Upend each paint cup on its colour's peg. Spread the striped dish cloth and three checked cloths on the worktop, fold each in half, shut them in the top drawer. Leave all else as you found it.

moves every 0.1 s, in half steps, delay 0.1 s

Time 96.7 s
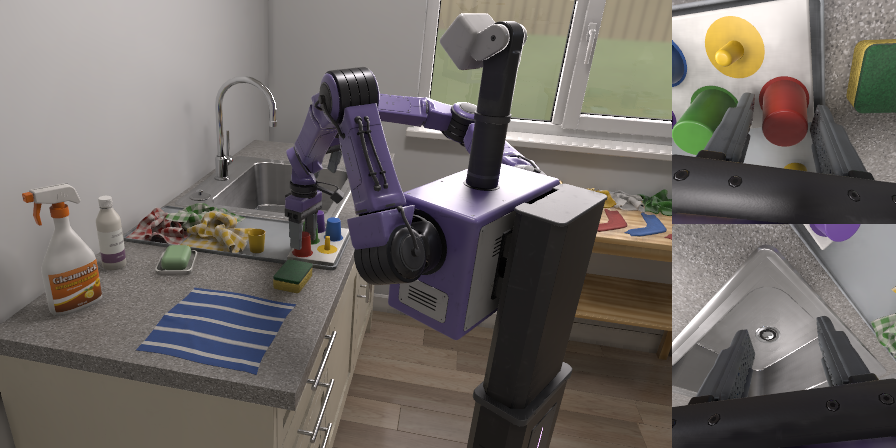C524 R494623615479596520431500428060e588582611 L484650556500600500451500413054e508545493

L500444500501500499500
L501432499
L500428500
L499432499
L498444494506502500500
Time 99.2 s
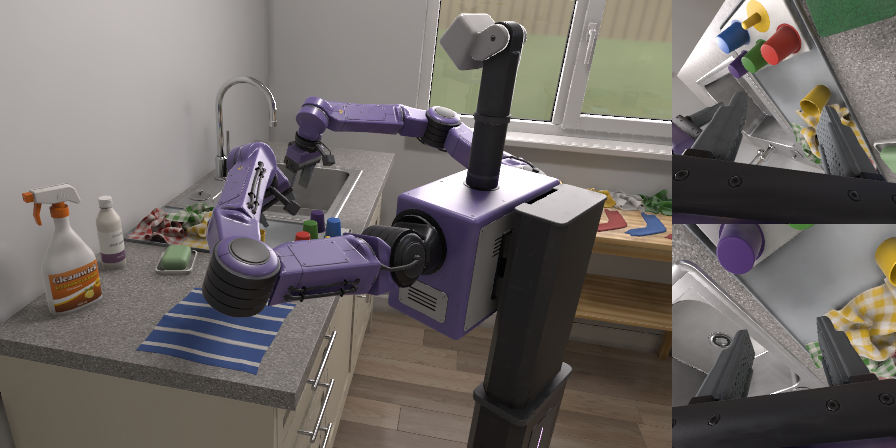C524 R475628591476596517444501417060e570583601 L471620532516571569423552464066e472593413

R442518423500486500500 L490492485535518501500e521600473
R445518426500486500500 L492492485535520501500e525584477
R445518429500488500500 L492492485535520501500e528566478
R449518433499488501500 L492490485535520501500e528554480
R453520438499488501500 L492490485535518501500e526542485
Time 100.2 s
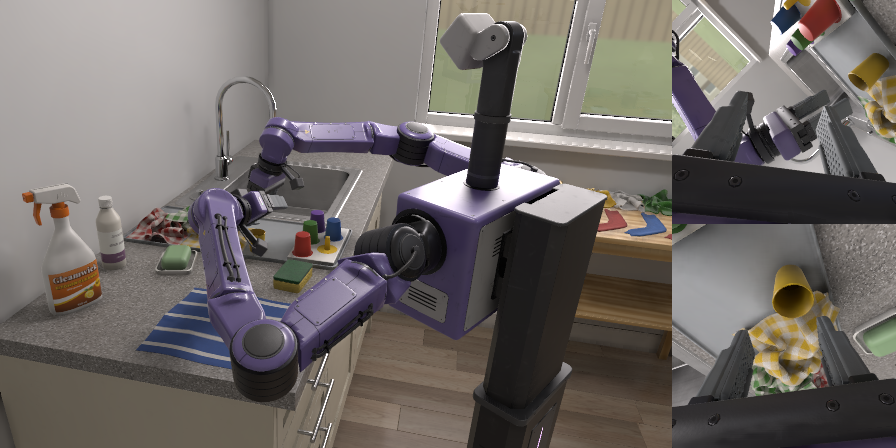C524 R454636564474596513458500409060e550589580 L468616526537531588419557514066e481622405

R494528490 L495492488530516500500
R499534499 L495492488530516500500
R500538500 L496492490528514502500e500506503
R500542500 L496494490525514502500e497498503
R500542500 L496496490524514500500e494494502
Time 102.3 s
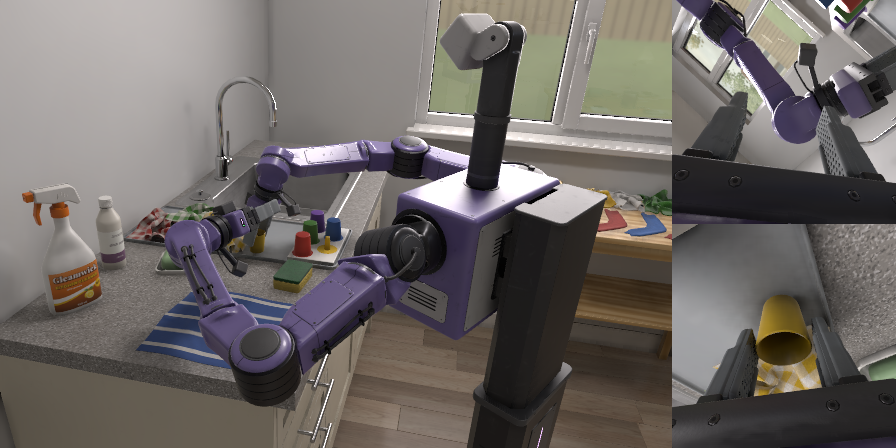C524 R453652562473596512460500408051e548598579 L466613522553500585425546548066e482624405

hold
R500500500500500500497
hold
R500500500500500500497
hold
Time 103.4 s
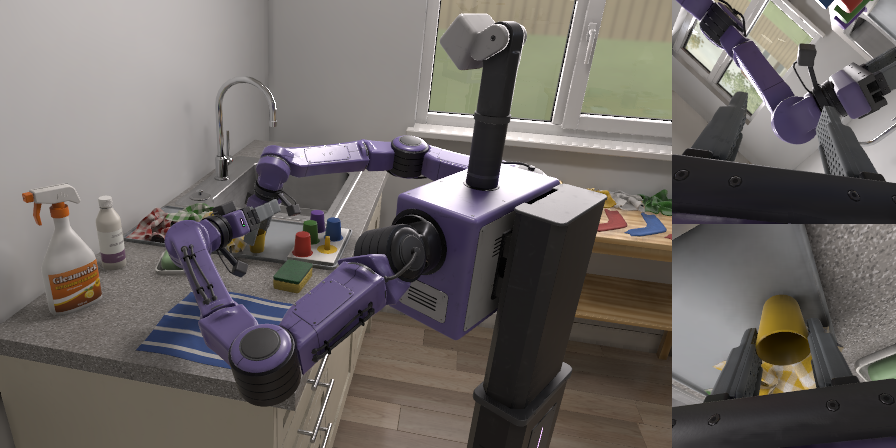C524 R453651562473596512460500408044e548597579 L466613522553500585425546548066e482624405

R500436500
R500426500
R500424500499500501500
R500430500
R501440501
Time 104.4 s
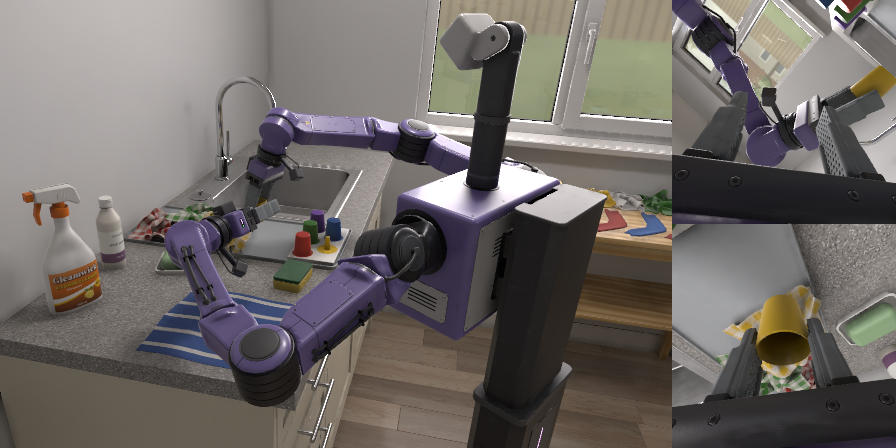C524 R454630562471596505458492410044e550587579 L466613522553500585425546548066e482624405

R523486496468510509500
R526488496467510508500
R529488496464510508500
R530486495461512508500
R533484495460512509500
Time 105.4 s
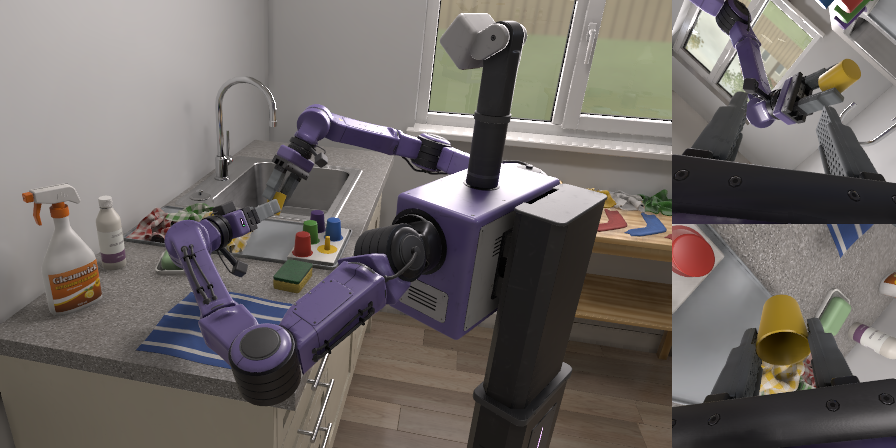C524 R466624560455582464449443435044e566601603 L466613522553500585425546548066e482624405

R537484497455512510500
R537484497455514510500
R538484498455514510500
R537484499455514510500
R537486499457512512500 L501500501
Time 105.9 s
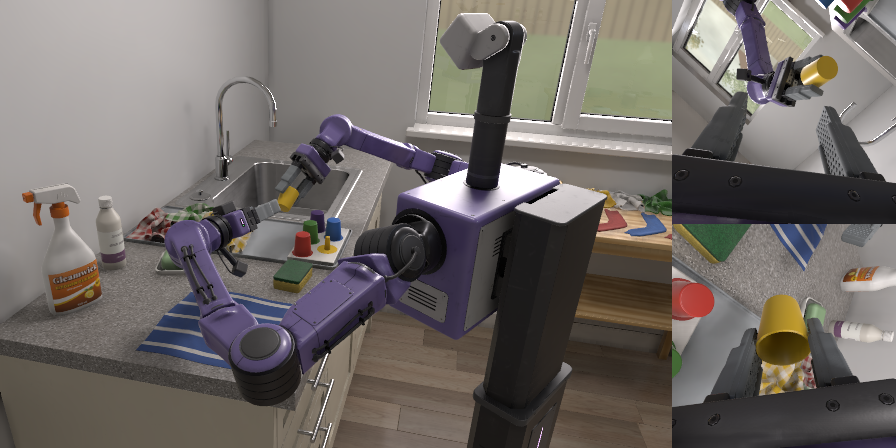C524 R474621559445563445449423462044e578615610 L466613522553500585425546548066e482624405

R534486499457512512500 L508500512e491482502
R533486498458512510500 L516500524e486466502
R531486499460512509500 L525500537
R530486500463512509500 L531500547
R528488502464512511500e551548497 L536500556500500503500
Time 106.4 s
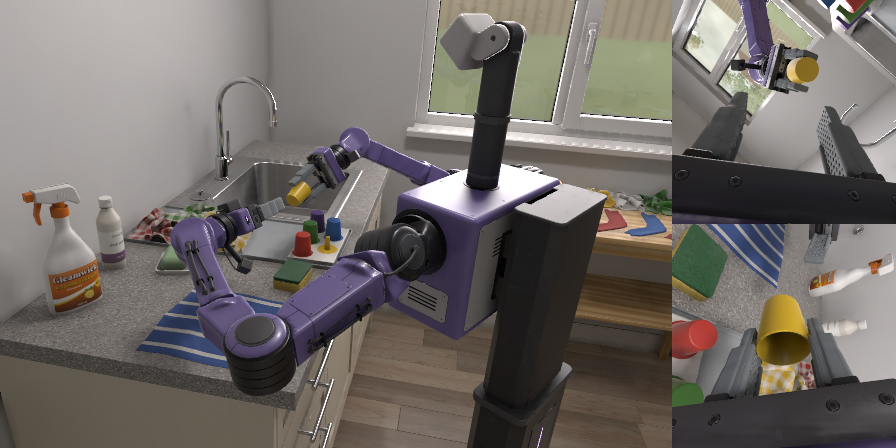C524 R480618559435540435453412491044e590628612 L468613526554500584425546548066e480620406

R527488500465510509500e551534500 L540498563
R523490501467510508500e548522503 L541498568
R520490501471508507500e544514504 L543500569e459400547
R517490501474508507500e537516499 L540502566
R514492501478506506500e531520496 L538502560
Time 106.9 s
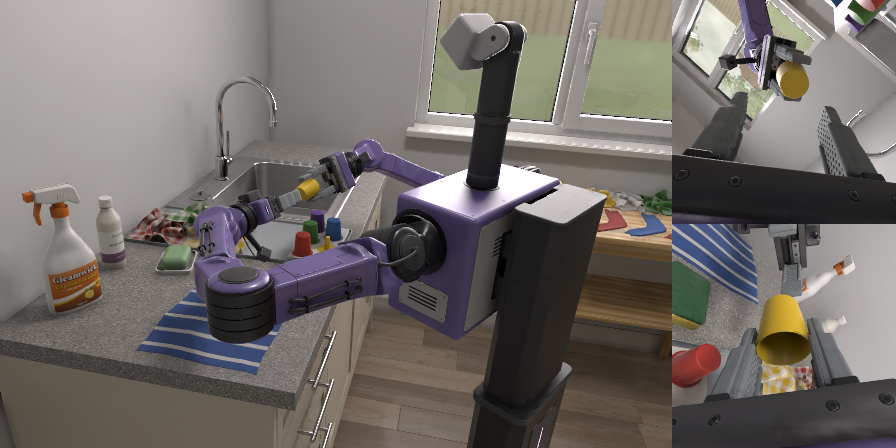C524 R485615559429521433459410515044e600635612 L477613539554500584425545548066e472604412

R510494502484506503500 L532500552
R506496500491502502500 L529500544
L523500538
L522500537
L522500534
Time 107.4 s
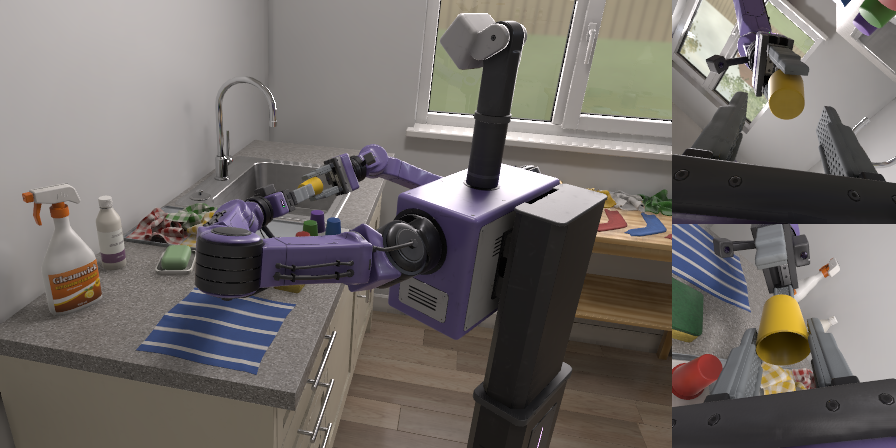C524 R487614559426513434462411524044e604638612 L483613549554500584425545548066e467592422

L521500532
L521500530
L517500528
L514500522
L510500518
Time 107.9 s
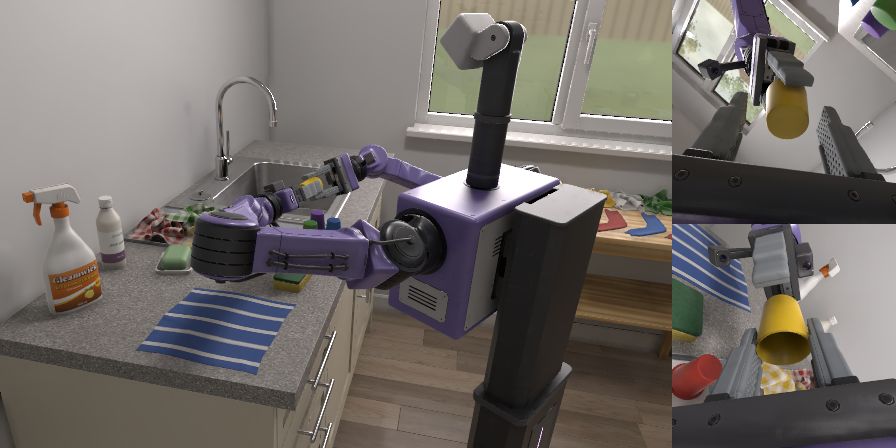C524 R487614559426513434462411524044e604638612 L487613556554500584425545548066e464589428

hold
hold
L501498501
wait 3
L500500500500500500497
hold
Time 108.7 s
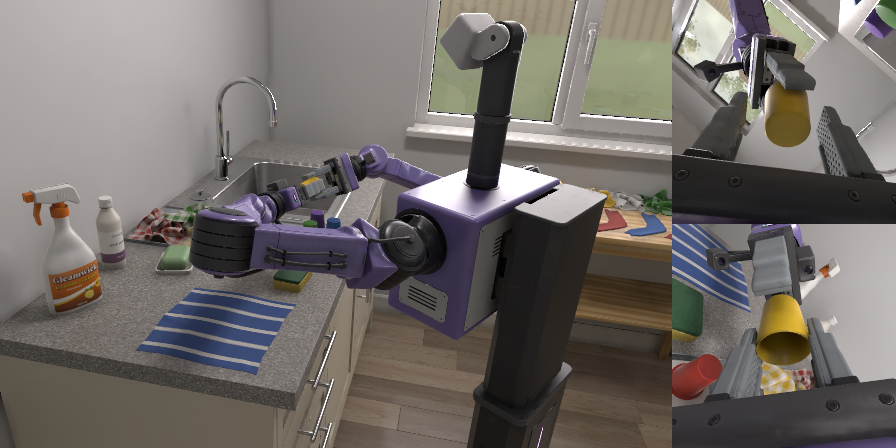C524 R487614559426513434462411524044e604638612 L488613557554500584424545548066e463589431

L500500500500500500497
hold
L500500500500500500497
hold
L500500500500500500497
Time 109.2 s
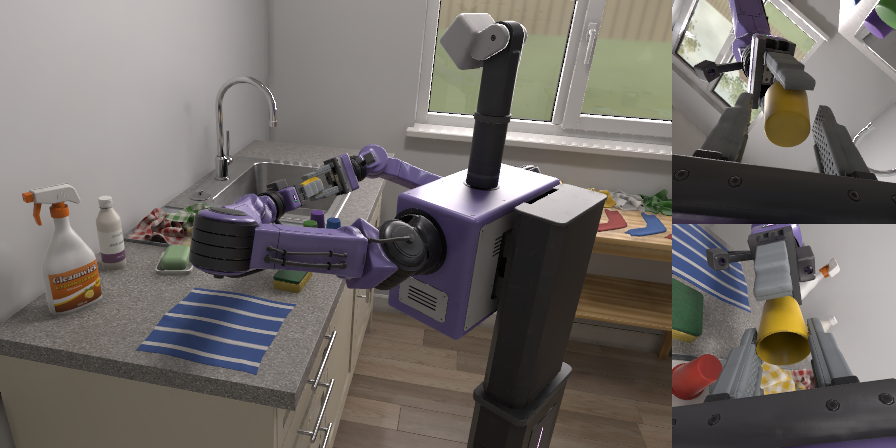C524 R487614559426513434462411524044e604638612 L488613557554500584424545548058e463589431

hold
L500500500500500500497
hold
L501500499500500500497
hold
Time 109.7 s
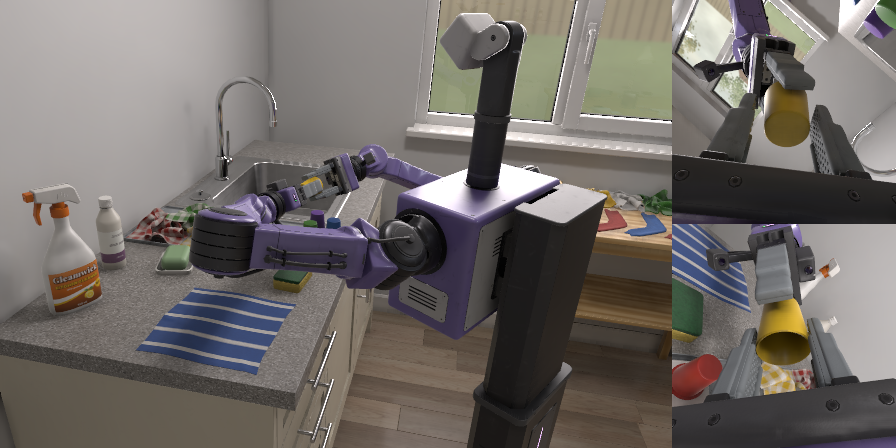C524 R487614559426513434462411524044e604638612 L488613557554500584425545548052e463589431

L500500500500500500497
hold
L500500500500500500497
hold
L503500500500500500497
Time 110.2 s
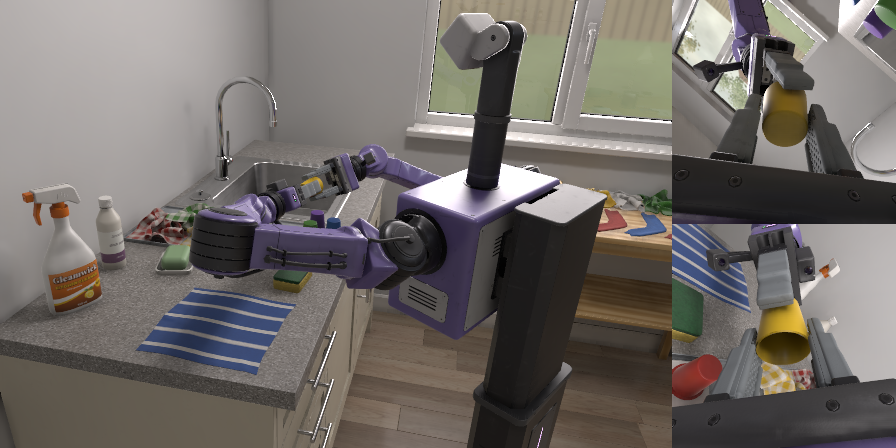C524 R487614559427513434462411524044e604638612 L488613557554500584424545548043e463589431

hold
L503498500500500500497
hold
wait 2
R499502499500500500516
L500500500
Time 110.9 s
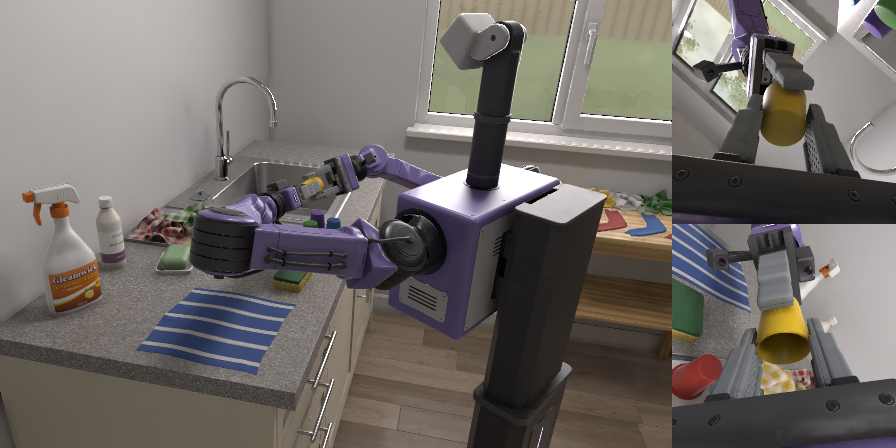C524 R487614559427513433462411524044e604638612 L488613557553501585424545547040e463589431

L500500500
R500500500
hold
hold
R505500509
R512500519e518488508
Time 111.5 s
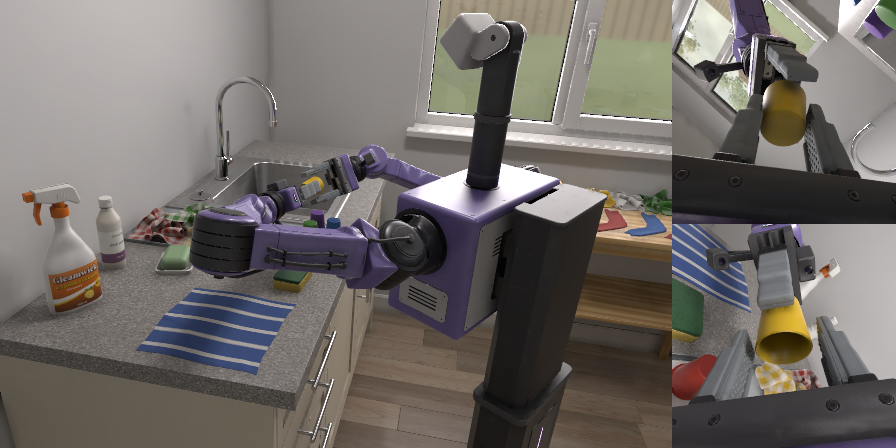C524 R487614559427513433462411524060e604638611 L488613557553500585424545548040e463589431

R519498531e530480513
R526498541e539472516
R531498547e544472517
R532500552e546470515
R531500550e546472513 L500500500494496500500
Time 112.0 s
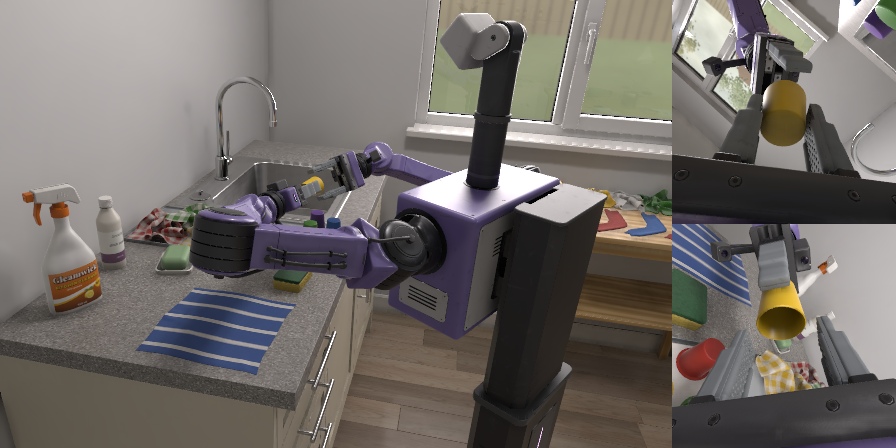C524 R492614566427513434462411524060e610634614 L488613557553500585424545548040e463589431

R531500547e542478508 L499502501487492498500
R530500543504500496500 L500504503480488499500
R529502539508500491500 L501506504476486497500
R528504534514498485500 L503504503473484497500
R528508534517498483500 L503506503470484497500
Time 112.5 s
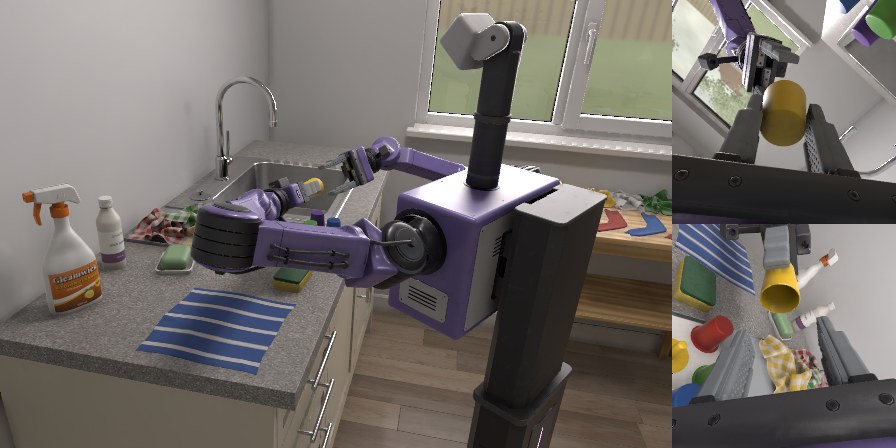C524 R498615576427517434459411522060e618629616 L488614558548509587422550537040e464586429

R528508534519498483500 L503506503469482498500
R529508536522498480500 L503506503468480497500
R531510534523498477500 L503506503466478498500
R532510536524498476500 L503508503465478496500
R533510535526498475500 L503508503463478498500
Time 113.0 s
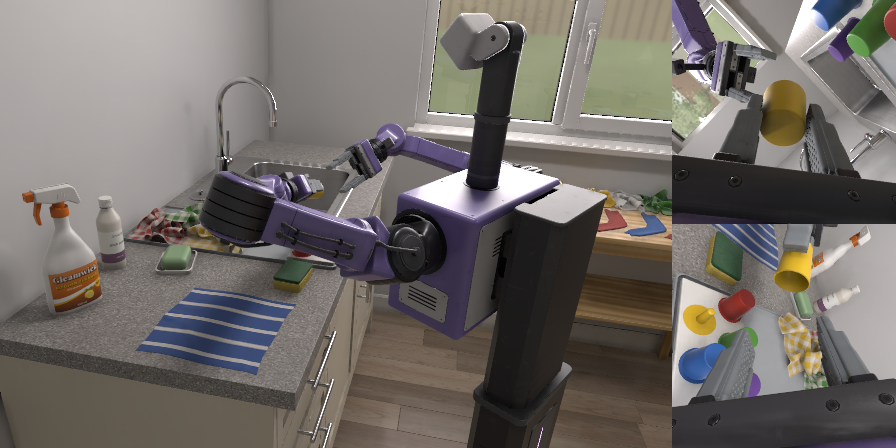C524 R504616583432536437447416509060e621622618 L489615558536528589420558514040e469574430

R532510536526498475500 L501508501462476496500
R533510535527496473500 L503508500460476498500
R533510535529496472500 L503508500459476496500e586396552
R532510533528496475500 L503508500462476496500e567426542
R529510533528498475500 L503508500465478496500e542458529
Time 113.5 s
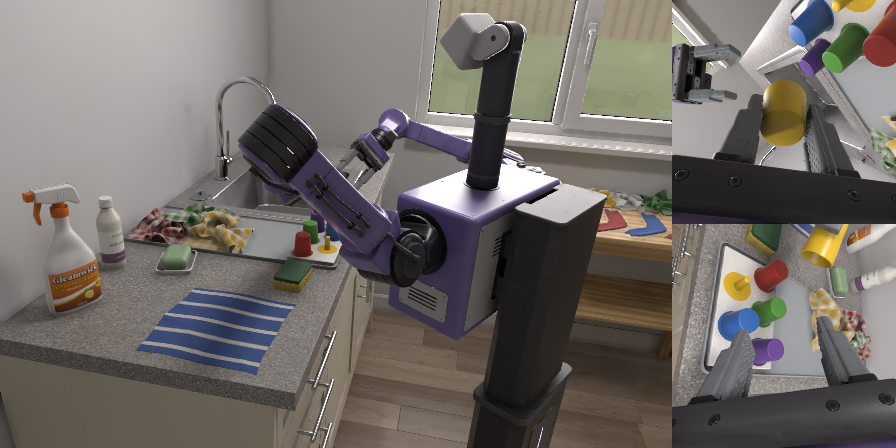C524 R511619590442559444432427493060e622614619 L490617559523552582421560484040e483553438

R528508531526498475500 L504508499465478496500e524476521
R528508531529498472500 L503506497463476495500e521480524
R531508532529498472500 L501506499462474496500e525476531
R532508533530496471500 L503506500460474498500e533472540
R532508533530496471500 L504506499460474498500e538468546
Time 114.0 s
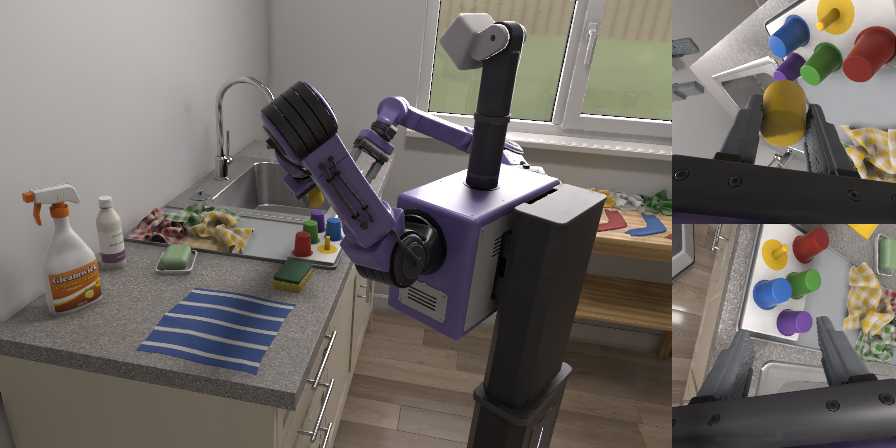C524 R517621596456579457420444478060e620606620 L490619559512571569427554457040e490546443

R532508533530498471500 L507506499462476496500
R529508530529498472500 L506504498463476495500
R528506529528498475500 L507506496465478496500
R528504529528496475500 L510506499468478497500e542480553
R527504527526498475500 L513510502468480497500
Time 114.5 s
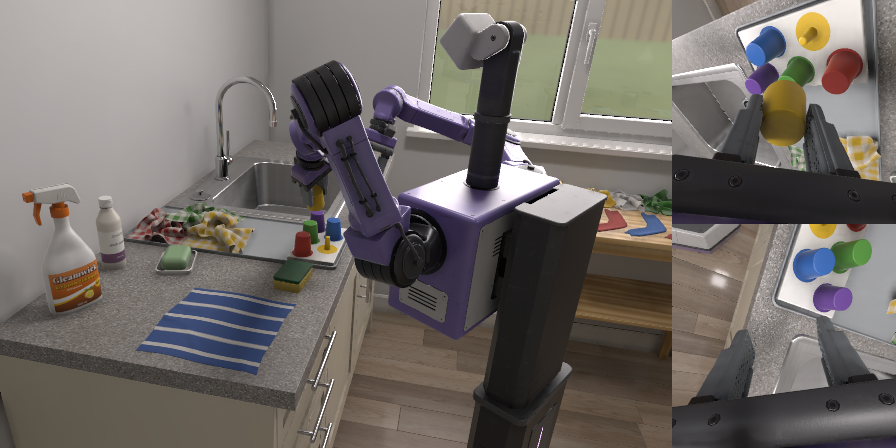C524 R523622603474593474412466468060e617599619 L492620558504587549438540433040e499539454

R525504526526498475500 L515514505469480495500
R521504524524498476500 L515518505469482498500
R520504522522498480500 L518522508470482497500
R520502520521498481500 L519526510469482498500
R519502518519498483500 L519528510470482497500
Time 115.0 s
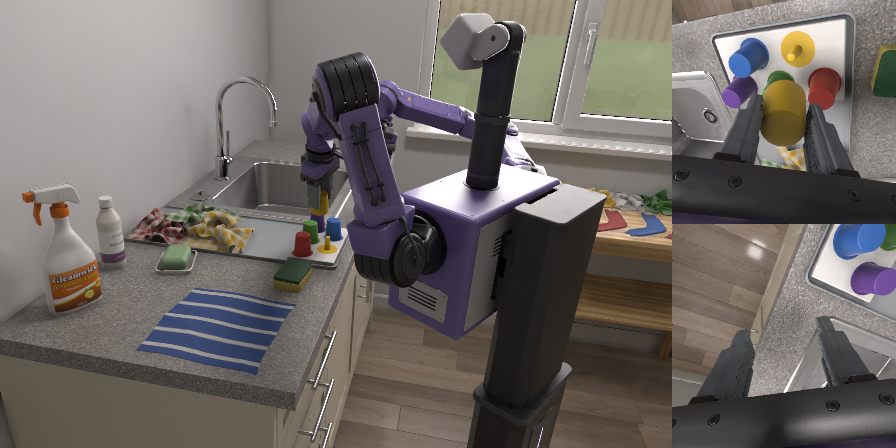C524 R528623608490599491408487462060e614592619 L495623559500596529449525418040e506537466

R517500517517498483500 L519530510470482497500
R511500512512500487500 L519530510473484497500
R505500506 L516530509475484498500
R501500501503500497500 L515530508477486499500
L514530506479488497500
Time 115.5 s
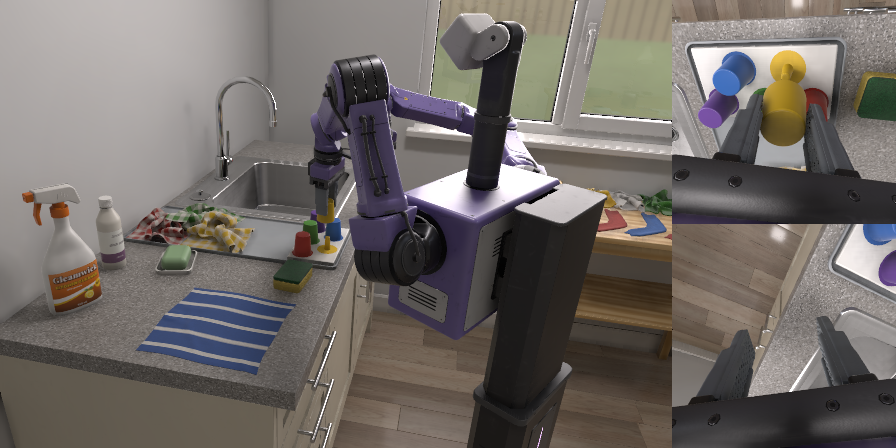C524 R531623611500600500408500461060e612587618 L498629561499600509460508409040e512538480

L508532503485490498500
L504536502
L500538500
L501542499
L500542497
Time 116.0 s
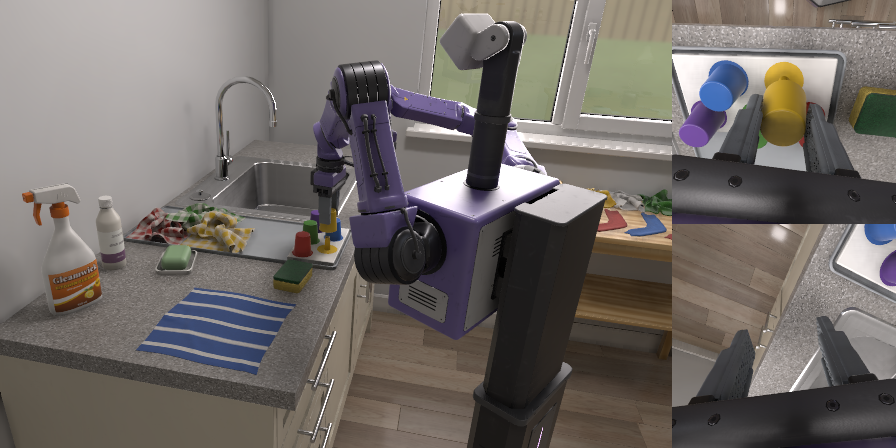C524 R531623611500600500408500461060e612587618 L500637562500600500465500406040e513542489

L500544500
L500544500
L500540500
L499534499
L499528499
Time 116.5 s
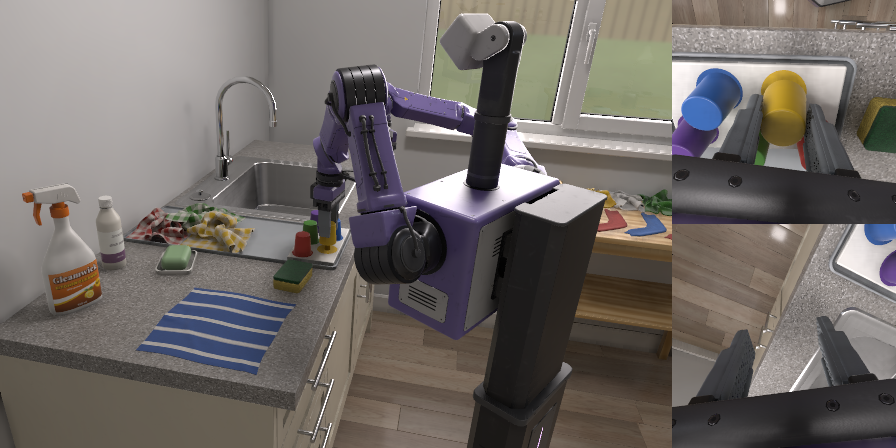C524 R531623611500600500408500461060e612587618 L500645562500600500465500406040e512544493

L500520500
hold
hold
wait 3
L500502500
L500504500
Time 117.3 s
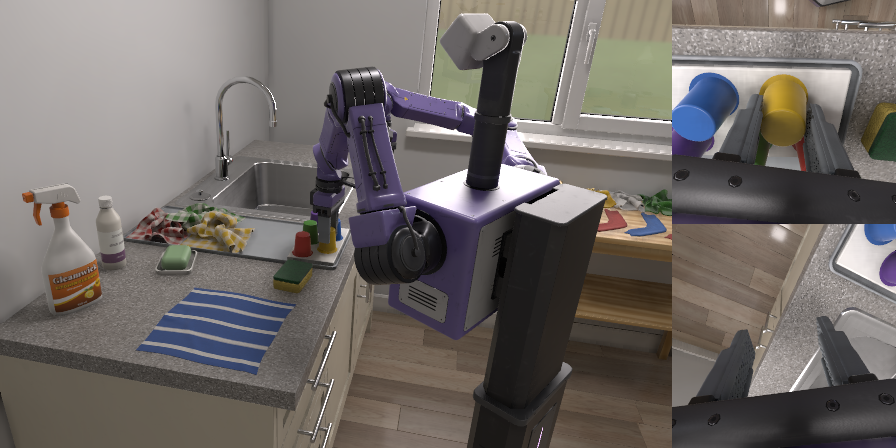C524 R531623611500600500408500461060e612587618 L500649562500600500465500406040e512545495

L501506499
L501508499
L501508499
L500510500
L500508500
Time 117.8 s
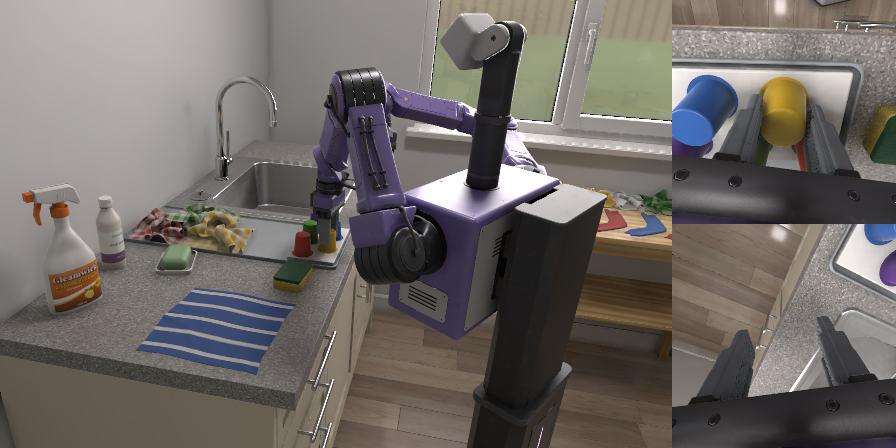C524 R531623611500600500408500461060e612587618 L500650562500600500465500406040e512545495

L500500500
hold
hold
hold
hold
hold
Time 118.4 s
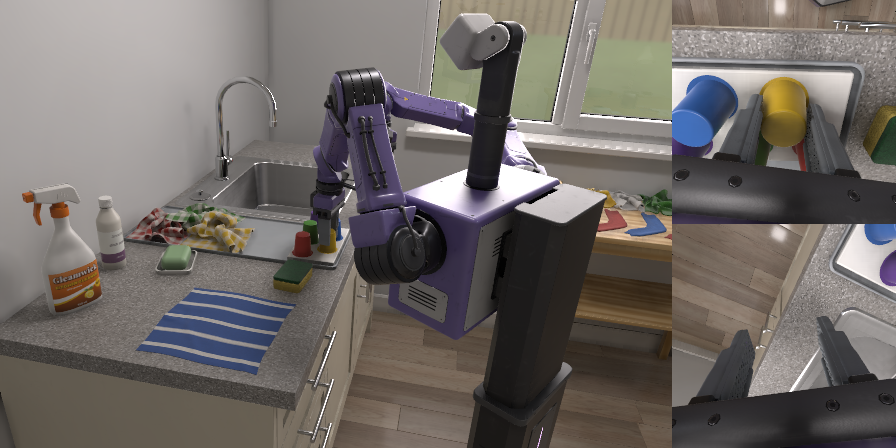C524 R531623611500600500408500461060e612587618 L500650562500600500465500406040e512545495

L499498499500500500514
hold
hold
L500500500
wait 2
L500484500
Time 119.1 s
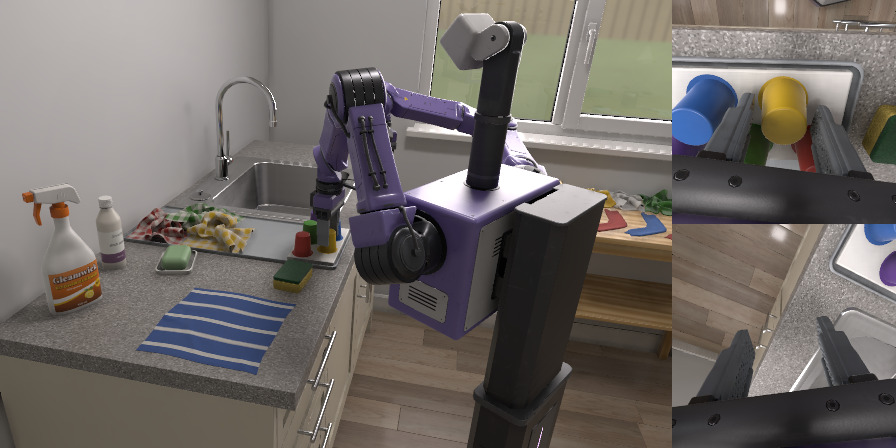C524 R531623611500600500408500461060e612587618 L500650562500600500465500406054e512545495

L500466500500502500500
L500444500
L500432500
L500428500
L499432499499502501497
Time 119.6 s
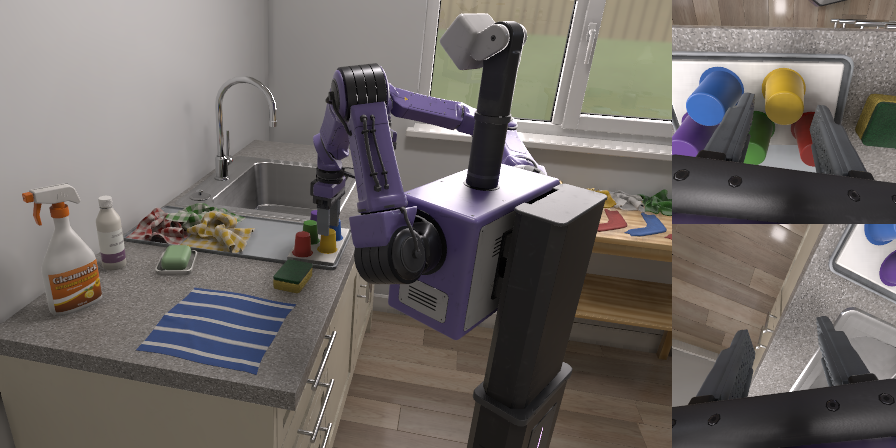C524 R531623611500600500408500461060e612587618 L500641562500600500464501407054e513543492

L495446494499504501500
L489460488499510501500
L483470481500514500500
L475474474500518500500
L469476468500520500500
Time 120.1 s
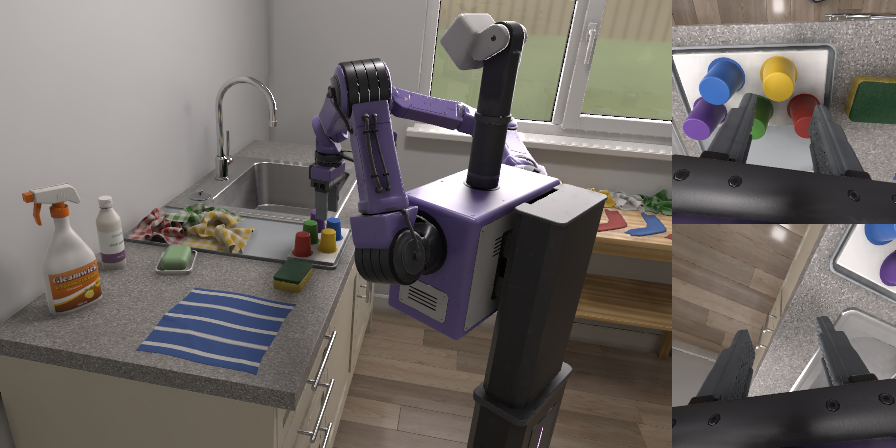C524 R531623611500600500408500461060e612587618 L498631560500600500459500409051e513540486

L467478465500522500500
L464480462500522500500
L463482461500524500500
L463482461500524500500
L464484462500524500500
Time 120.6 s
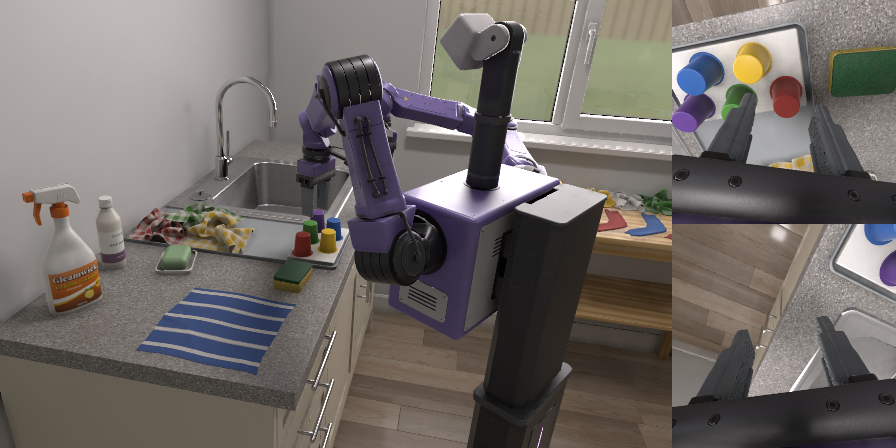C524 R531623611500600500408500461060e612587618 L491627553500600501445500417051e508539478

L465486464499522501500
L469486468499520501500e472502466
L473488473499518501500e476504470
L481490479500516500500
L488496487
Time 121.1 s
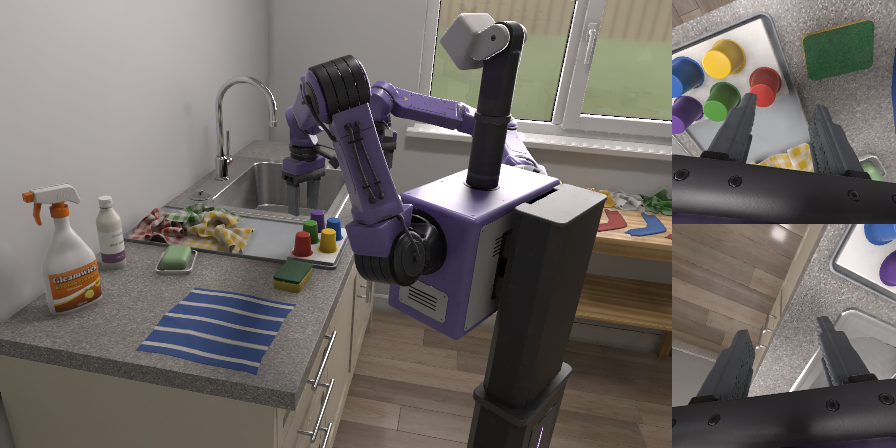C524 R531623611500600500408500461060e612587618 L484624546499600500433500426051e503538470

hold
hold
hold
B499500500
B492500500
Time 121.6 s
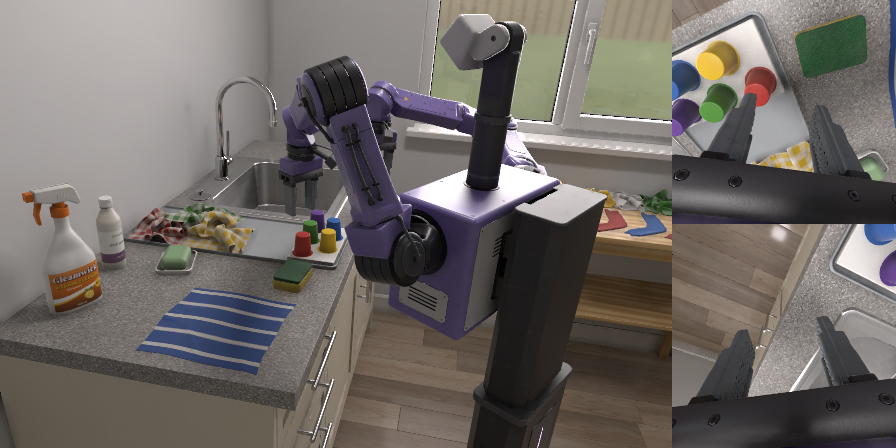C524 R531623611500600500408500461060e612587618 L483624545499600500431500428051e502539468

L499498499 B478500500
L503496495500500500500 B462500500
B450500501
B443500501
B442500501
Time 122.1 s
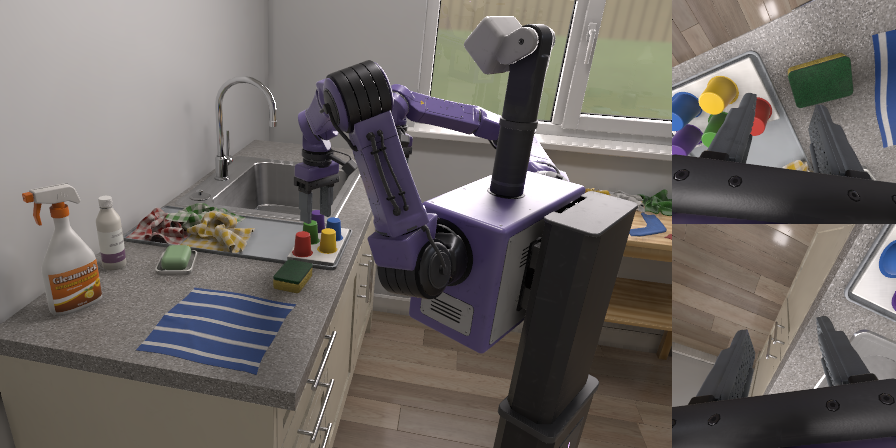C524 R543623599500600500408500461060e622587608 L495624533500600500430500428051e511539459

B446500501
B456500501
B469500501
B485500501
B496500506
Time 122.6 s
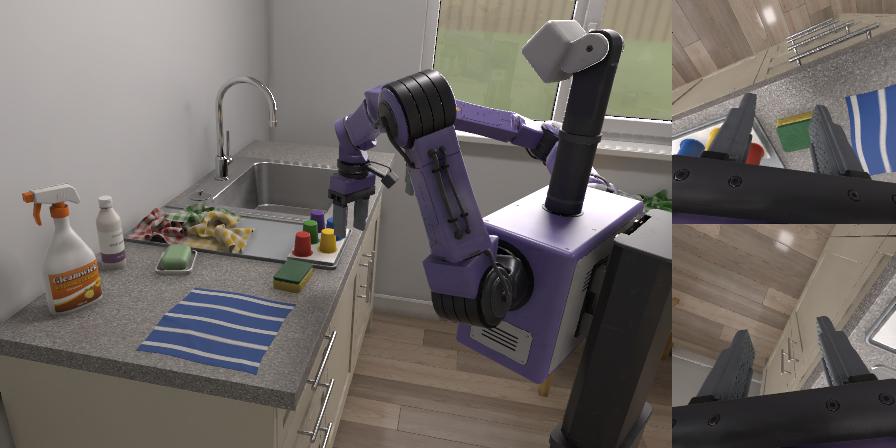C524 R560623582499600500408500461060e640587591 L513623516499600501431500428051e530539441

B499500516
B497500531
R499498496 B495500545
L503496492 B494499557
B493499566
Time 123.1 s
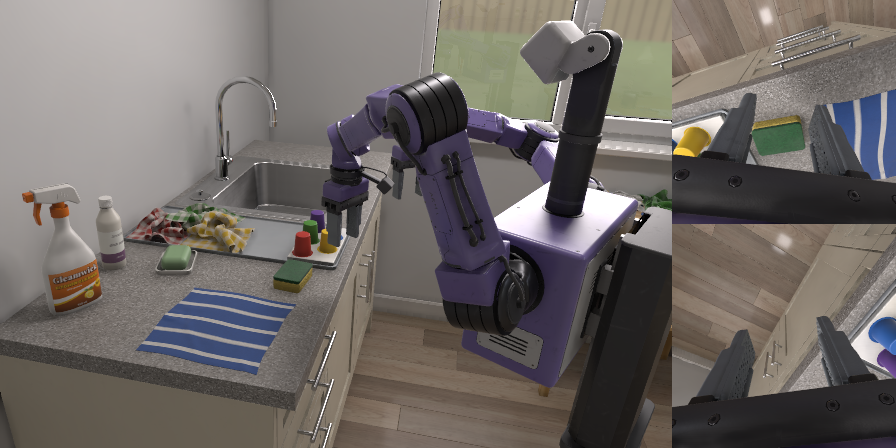C524 R549623576500600500413500451060e632587591 L508623506500600500438500421051e533539433

R496500498 B492499573
L497502500 B492499576
B492499577
B492499574
B492499568
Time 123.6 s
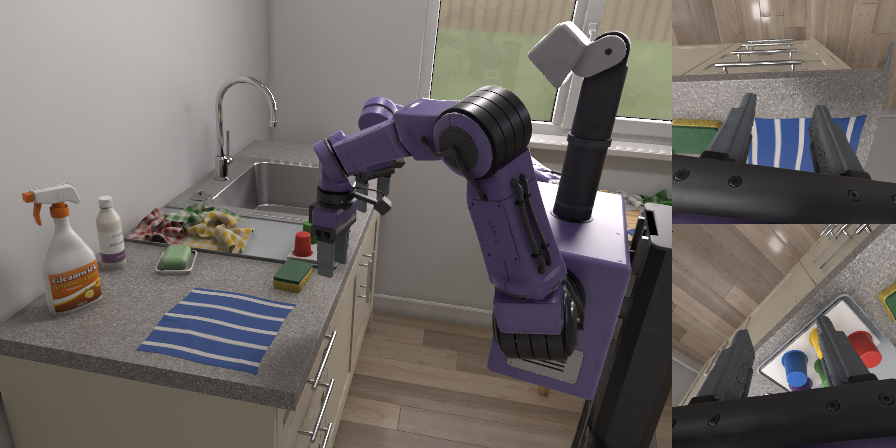C524 R524623552500600500429500430060e600587589 L504624473500600500462500408051e547539411

B493499559
B495499548
R501502504 B496500536
L500500503 B498500522
L500500503
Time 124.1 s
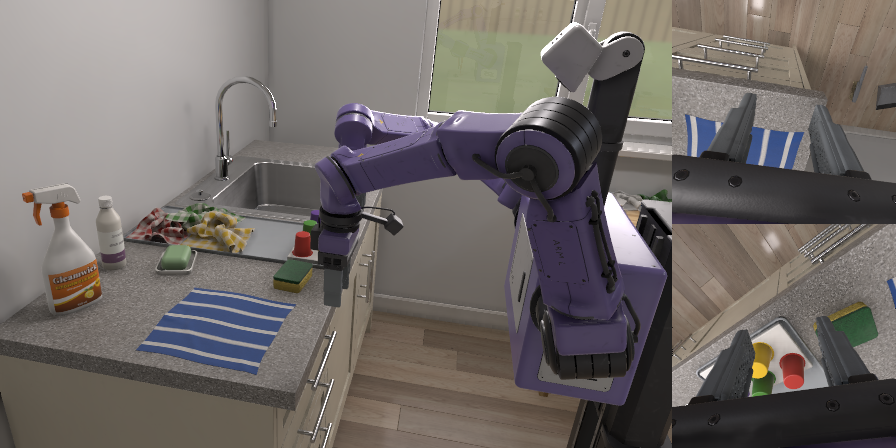C524 R511623532500600500443500418060e578587582 L506624451500600500479500402051e562539397

R503500503 L500500506
R501500504 L500500506
hold
hold
hold
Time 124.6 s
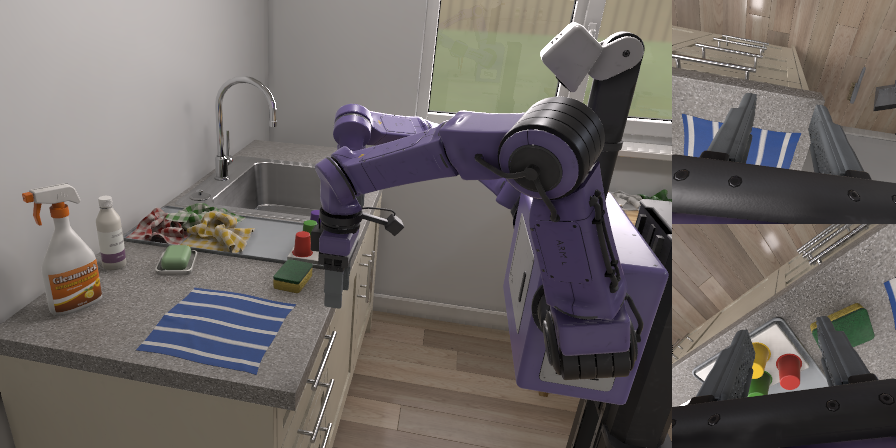C524 R511623532500600500443500418060e576587582 L506624451500600500480500402051e563539396

L503506500497506505497
L504514504494514508500
L509522508491520514500
L512528511488524516500e504498510
L515534511488528519500e500500506
